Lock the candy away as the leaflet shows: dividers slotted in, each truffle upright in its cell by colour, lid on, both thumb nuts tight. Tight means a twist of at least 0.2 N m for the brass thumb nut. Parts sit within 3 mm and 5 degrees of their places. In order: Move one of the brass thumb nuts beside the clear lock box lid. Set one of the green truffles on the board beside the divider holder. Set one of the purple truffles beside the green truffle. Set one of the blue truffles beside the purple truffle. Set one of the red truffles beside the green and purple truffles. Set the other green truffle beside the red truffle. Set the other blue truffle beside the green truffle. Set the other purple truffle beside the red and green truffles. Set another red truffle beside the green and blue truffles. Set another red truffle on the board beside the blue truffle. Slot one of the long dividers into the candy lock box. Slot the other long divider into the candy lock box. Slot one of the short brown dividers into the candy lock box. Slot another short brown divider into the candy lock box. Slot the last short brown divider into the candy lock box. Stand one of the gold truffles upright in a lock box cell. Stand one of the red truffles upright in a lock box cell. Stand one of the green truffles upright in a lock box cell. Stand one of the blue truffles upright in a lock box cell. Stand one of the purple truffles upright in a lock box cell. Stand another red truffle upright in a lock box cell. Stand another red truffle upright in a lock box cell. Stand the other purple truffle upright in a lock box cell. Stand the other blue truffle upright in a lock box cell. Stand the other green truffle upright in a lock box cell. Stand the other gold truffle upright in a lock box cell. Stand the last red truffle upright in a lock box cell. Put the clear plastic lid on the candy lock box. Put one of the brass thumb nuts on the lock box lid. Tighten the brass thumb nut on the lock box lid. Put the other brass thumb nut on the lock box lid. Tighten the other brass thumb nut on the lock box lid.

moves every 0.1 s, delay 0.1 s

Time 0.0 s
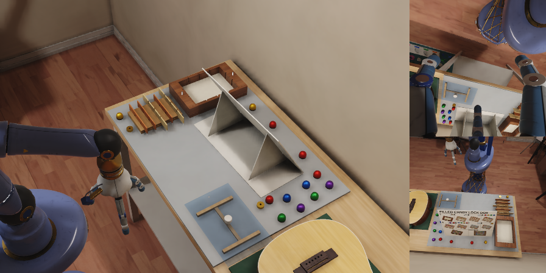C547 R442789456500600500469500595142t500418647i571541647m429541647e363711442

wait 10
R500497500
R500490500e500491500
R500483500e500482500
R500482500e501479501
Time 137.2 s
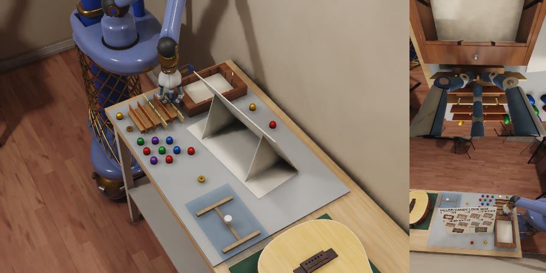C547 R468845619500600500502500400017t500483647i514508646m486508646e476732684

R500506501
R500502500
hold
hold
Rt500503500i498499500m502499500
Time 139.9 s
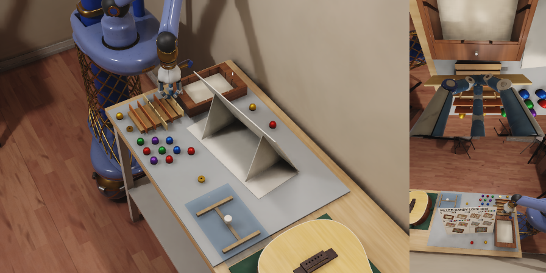C547 R468838619500600500502500400000t500494645i505502645m491506646e474729686

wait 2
R503489502500499500500e499497509
R505480505500497500500e495493515
R506482507499490500500e493491513
R507490506499484500500e492491509
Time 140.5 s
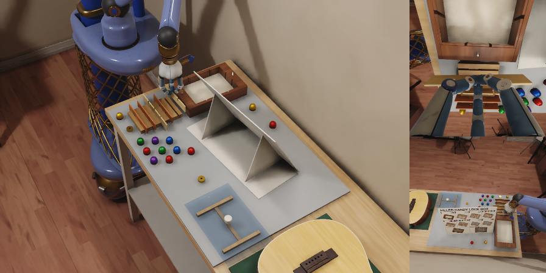C547 R470833621500600500506500400000t500494645i505502645m491506646e473727689

R509494507500482500500
R510494509500482500500
R512494510500482500500
R513495511500482500500
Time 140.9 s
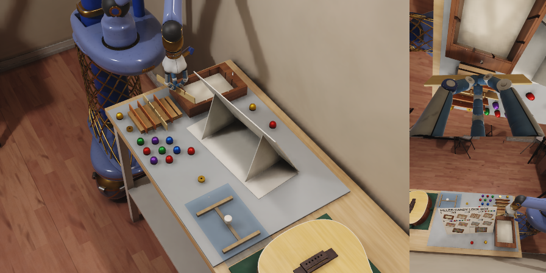C547 R474830624500600499533499406000t500494645i505502645m491506646e469723693

R514496512500482500500
R516497513500482500500
R516498513500482500500e497497509
R515498513500482500500e497497509
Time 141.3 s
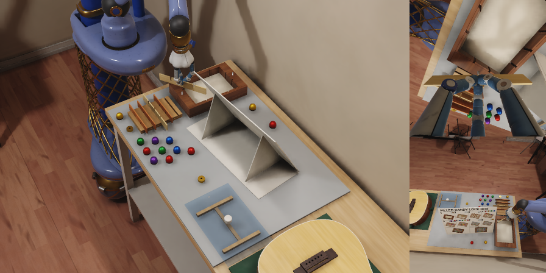C547 R480828630500600499558499419000t500494645i505502645m491506646e466720696

R513498512500482500500e495496507
R513499512500482499500e494496505
R514499512500482499500e495496505
R516499513499482500500e496496505
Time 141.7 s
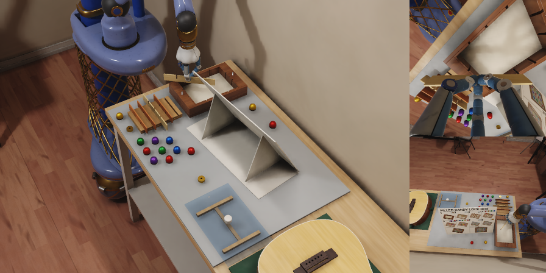C547 R488828636501600499581498441000t500494645i505502645m491506646e463719700

R516499514499482500500e496497505
R515500513500482500500
R513501511500482500500
R512502510500482499500
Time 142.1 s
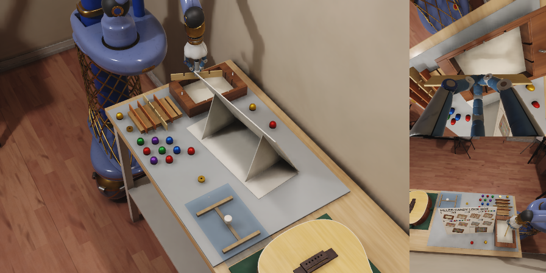C547 R494828642501600498594498466000t500494645i505502645m491506646e462718701

R511503509500482499500
R509504508500482500500
R509506508500484500500
R508509507500487499500
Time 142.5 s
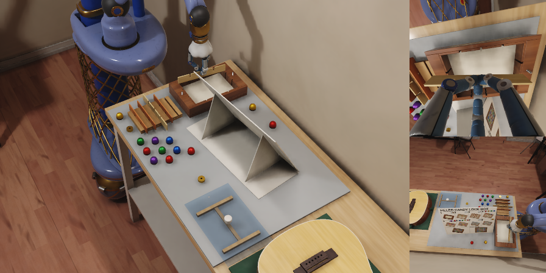C547 R498830645502600499599498489000t500494645i505502645m491506646e462717701

R505512505500492499500e508506501
R503514502e510507502
R502509501e506505500
R500503500500500500500e501501499
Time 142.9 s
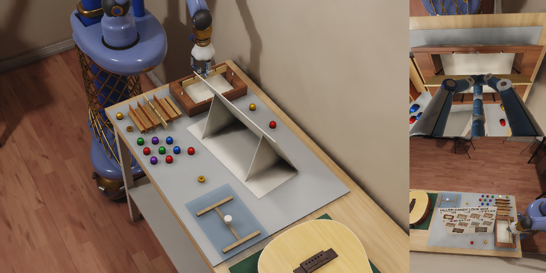C547 R500835647502600499600498499000t500494645i505502645m491506646e465719701

Re499499500
hold
hold
R500500500
R500502500
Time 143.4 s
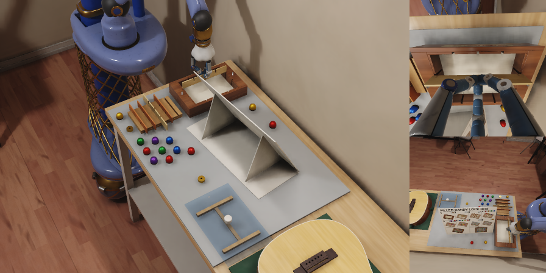C547 R500835647502600499600498499000t500494645i505502645m491506646e465720700

R500504500499499501500
R500504500
R500505500500500500500
R500505500
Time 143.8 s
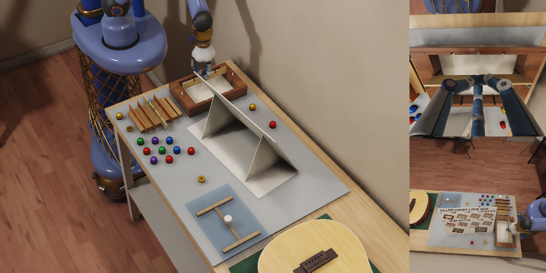C547 R500837647502600498600498500000t500494645i505502645m491506646e466721700

R500505500
R499505500
R499505500
R500504500
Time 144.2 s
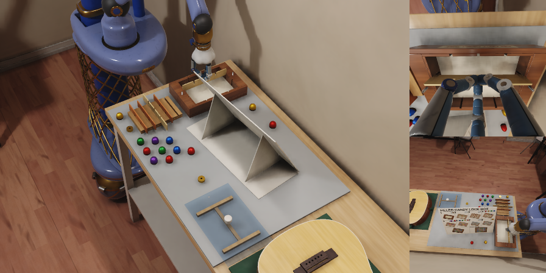C547 R500839647502600498600498500000t500494645i505502645m491506646e467722700

R500505500
R500505500
R500505500
R500505500
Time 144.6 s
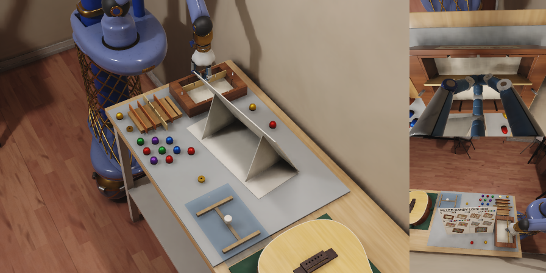C547 R500842647502600498600498500000t500494645i505502645m491506646e468722699

R500505500
R500505500
R500505500
R500505500
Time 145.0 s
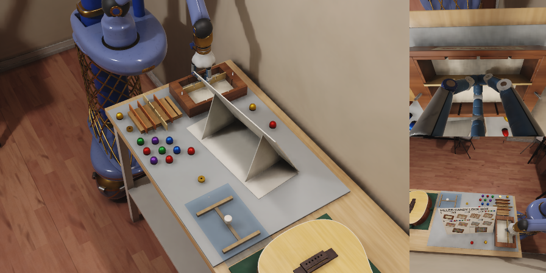C547 R500844647502600498600498500000t500494645i505502645m491506646e470724698

hold
R499501500
hold
hold
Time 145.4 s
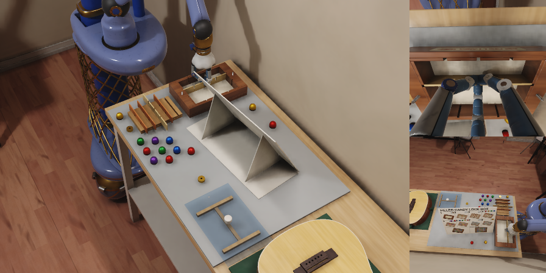C547 R500845647502600498600498500000t500494645i505502645m491506646e470724698

Rt500517489i478488483m524485482
Rt500506497i492496495m509495495
Rt500499500i501500500m499500500
Rt500499500i501501500m499501500
Rt500498500i501501500m499501500
Rt500498499i501501499m499501499
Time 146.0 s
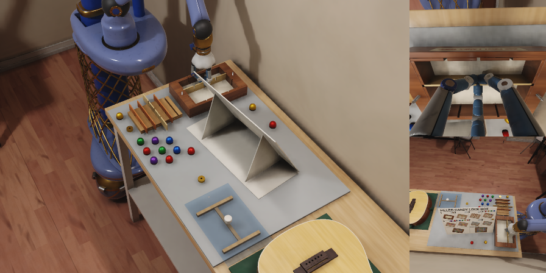C547 R500845647502600498600498500004t500492646i507504646m489507647e470724698

Rt500497499i502501499m498501499
hold
hold
Rt500499501i502501501m500499500
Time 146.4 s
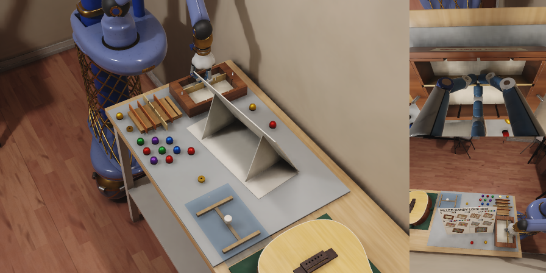C547 R500845647502600498600498500009t500488645i509505645m487508646e470724698

Rt500498501i503502501
Rt500498501
Rt500498501i502502502
Ri501501501m500500501
hold
R500498500t500497500i502501500m498501500
R497489498500502500500
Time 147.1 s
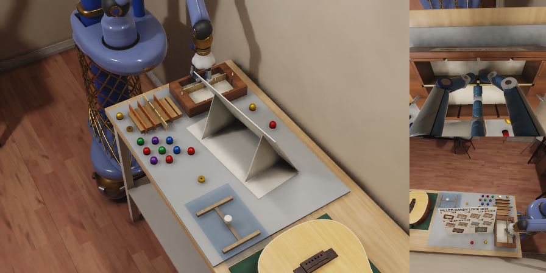C547 R500845647502600498600498500013t500486647i512507647m487508647e470724698

R493480495500504500500t500498500
R490481493500510500500m499500500
R488486490500516500500
R485490488501518500500e497498501
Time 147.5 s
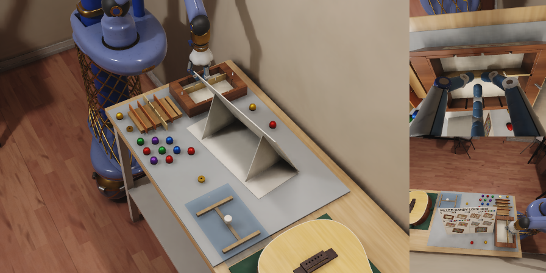C547 R497838645502600498599498488017t500484647i514508647m486508646e465720699

R481491486501518500500
R478492483500519501500
R477493481500519501500
R478495482500519500500
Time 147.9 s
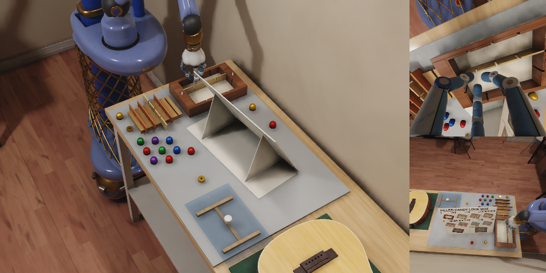C547 R488834638501600498592498461017t500484647i514508647m486508646e464719697

R479496484500519500500
R480496485501519501500e504502495
R480496484501519501500e505503494
R480496484500518500500e503503493
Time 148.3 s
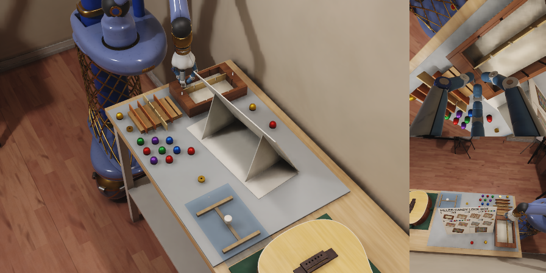C547 R479832631501600499576499436017t500484647i514508647m486508646e465719694

R479496484500518500500
R480496485500519500500
R480496485500519501500
R479496484500518501500
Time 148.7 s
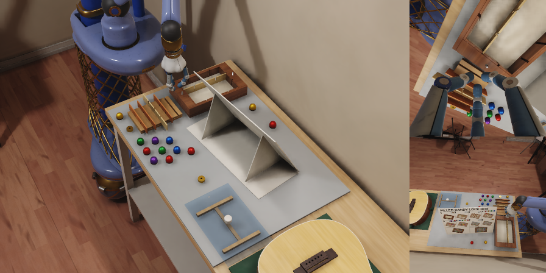C547 R470830624501600499555499416017t500484647i514508647m486508646e465720690

R479496483500518500500
R480498484501519500500e506507487
R481500485501519500500e508509487
R483503486500518500500
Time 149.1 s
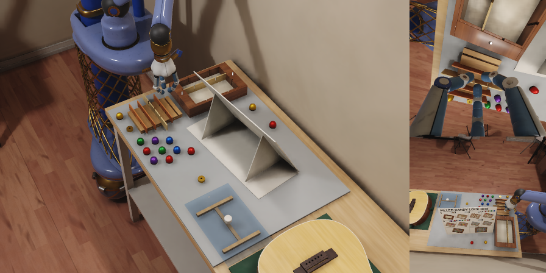C547 R462829617500600500532499405017t500484647i514508647m486508646e467722686

R484505488500518500500
R485512489500515501500
R488518490500510501500
R492520493500506500500
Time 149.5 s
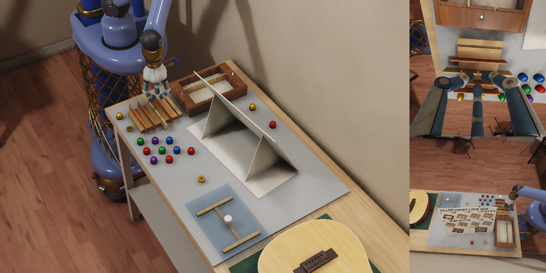C547 R454834611500600500505500400017t500484647i514508647m486508646e470727677

R497517497
R499510500499500500500
hold
hold
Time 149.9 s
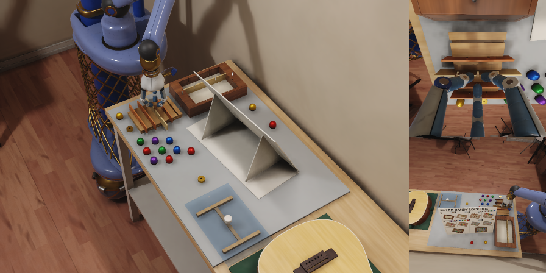C547 R453840610500600500501500400017t500484647i514508647m486508646e471729674

hold
hold
R500508500500499500500
R500517500500498499500e505509491
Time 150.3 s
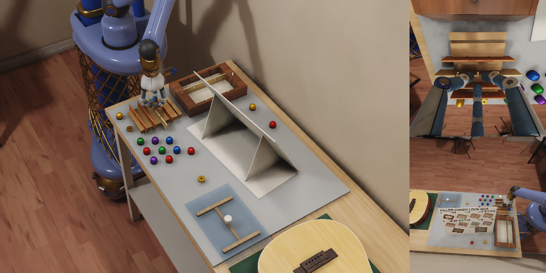C547 R453840610500600500502500400017t500484647i514508647m486508646e471729674

R500518500
R500513500
R499507500
hold
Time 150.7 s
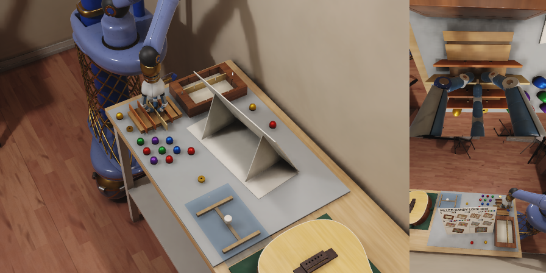C547 R453847610500600500503500400017t500484647i514508647m486508646e473733670

hold
hold
Rt500505500i496498500m504498500
hold
Rt500505500i496498500
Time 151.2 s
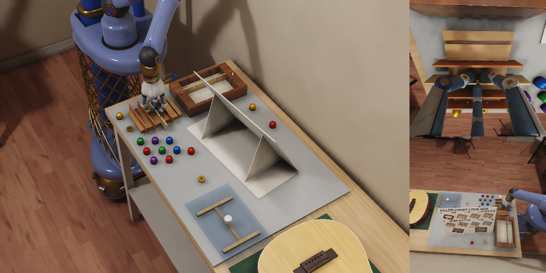C547 R453847610501600500503500400011t500487647i512507647m488507646e473733670

Rt500505500i495497500m504498500
Rt500505500i495497500m504498500
Rt500505500i495497500m500501500
Ri498499499m502499499
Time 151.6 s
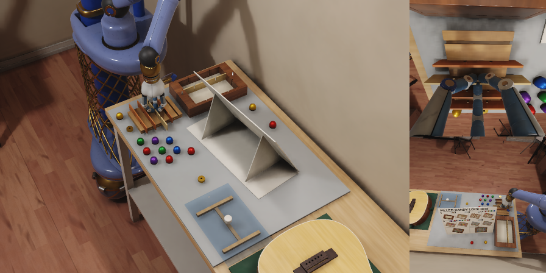C547 R453847610501600500503500400004t500491647i508504647m489506647e473733670

Rt500510494i487493492m514492492
Rt500518487i477487481m525485482
Rt500525481i470483472m532481472
Rt500524483m531481473
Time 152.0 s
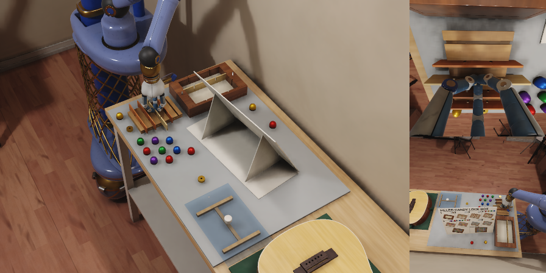C547 R453847610501600500503500400000t500494645i505503645m491506646e473733670

Rt500523484i472484474
Rm530482474
Ri472484475
hold
R500494501
R500483501
R499479500
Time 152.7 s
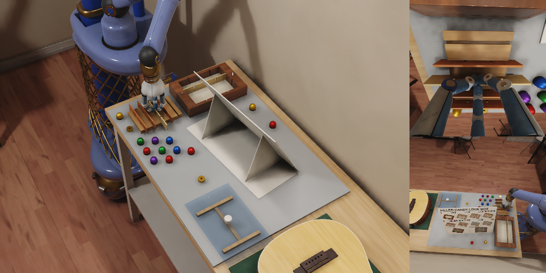C547 R453846610501600500503500400000t500494645i505503645m491506646e473732671

R499482499
R500488500
R500494500
hold
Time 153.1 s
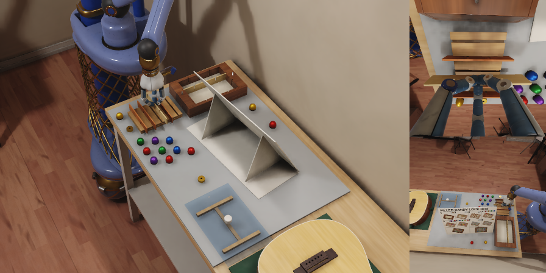C547 R453838610501600500503500400000t500494645i505503645m491506646e470728674

hold
hold
hold
R503494502500497500500
R506489503500493500500
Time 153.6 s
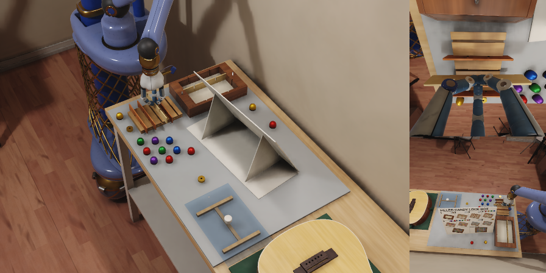C547 R453838610501600500503500400000t500494645i505503645m491506646e470728674

R510489505500488500500
R514491507500484500500e498494512
R519493509500482500500e499495514
R522494511500482500500e498494515
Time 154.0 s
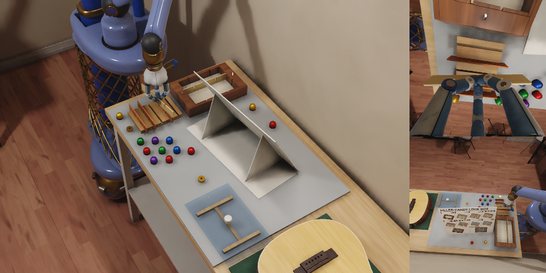C547 R457834612501600500520500402000t500494645i505503645m491506646e469725679

R525494512500482500500e498495515
R528495513500482500500e498495515
R526496513500482499500e498496513
R523497512500482499500e498496510
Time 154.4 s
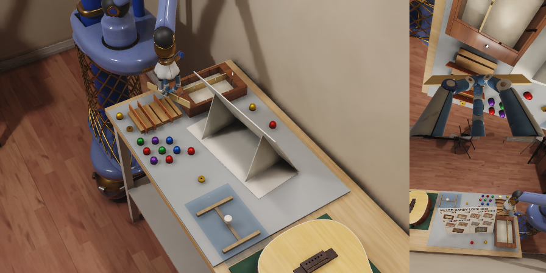C547 R468831617500600500546499411000t500494645i505503645m491506646e468723685

R522497510500483500500
R522497510500482500500
R521497511500482499500
R521497511500482499500
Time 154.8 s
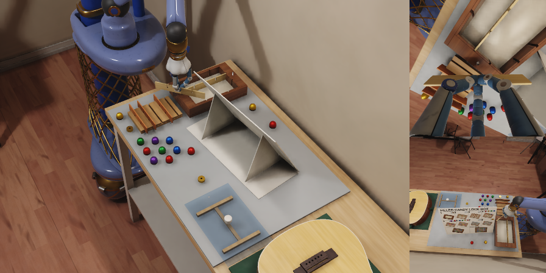C547 R478830622501600500569499428000t500494645i505503645m491506646e467721689

R521497510500483499500
R522497510500483499500
R523497511500482500500e502501507
R524497512500482500500e503503507
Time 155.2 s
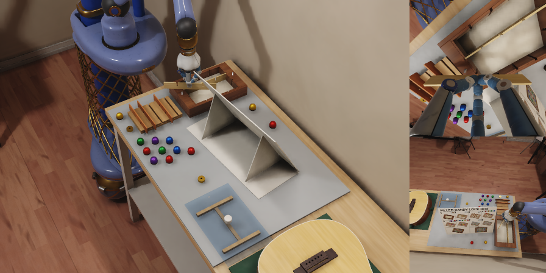C547 R488829627502600500586498449000t500494645i505503645m491506646e466720692

R524498511500482499500
R523500511500482499500
R520502510500483499500
R518504509500483500500
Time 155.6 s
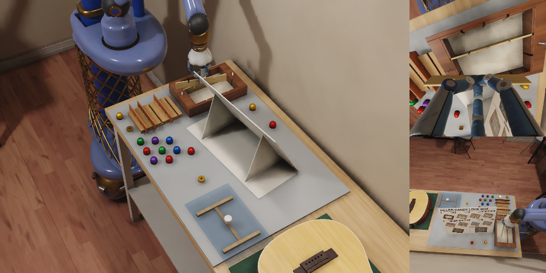C547 R498828632502600500597498475000t500494645i505503645m491506646e467721694

R515506507500484500500
R513509506500487499500
R508513504500493499500
R504514502
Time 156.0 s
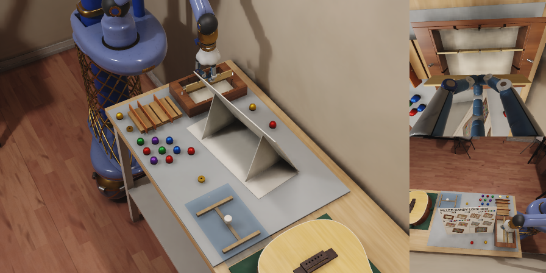C547 R506831636502600501600498499000t500494645i505503645m491506646e469723693

R501509501
hold
hold
hold
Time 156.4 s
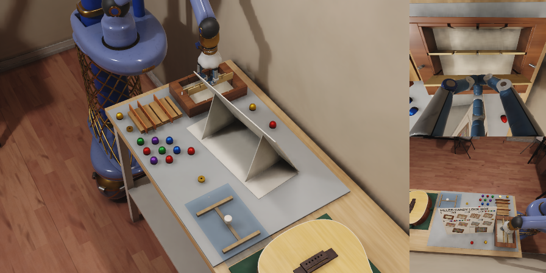C547 R506835637502600501600498500000t500494645i505503645m491506646e470724692

R500500499
hold
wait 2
R500500500499499500500
R500502499e504503504
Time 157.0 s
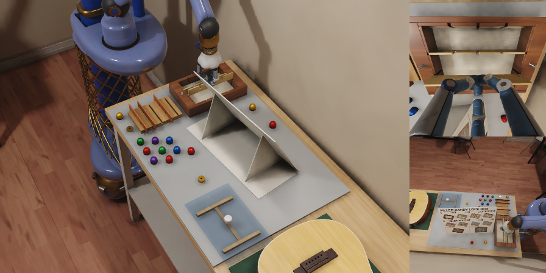C547 R507835636502600501600498500000t500494645i505503645m491506646e470724692

R501504499e505504503
R501505500e503503500
R500505500e502502499
R499505500e502502499
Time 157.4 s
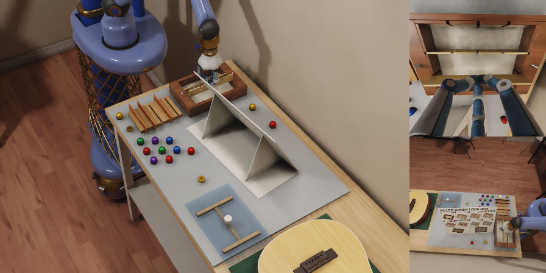C547 R507837636502600500600498501000t500494645i505503645m491506646e472726693

R500505500e502502499
R500505500e502502499
R500505500e502502499
R499505500e502502498
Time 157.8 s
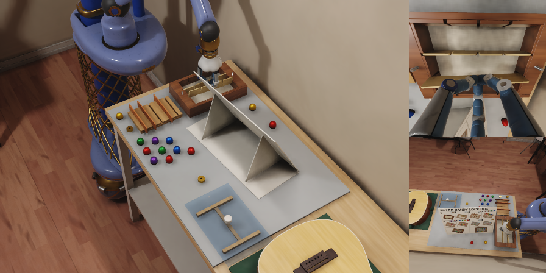C547 R507840636502600500600498501000t500494645i505503645m491506646e473727693

R500505500e501502498
R500505500
R500505499
R500505499
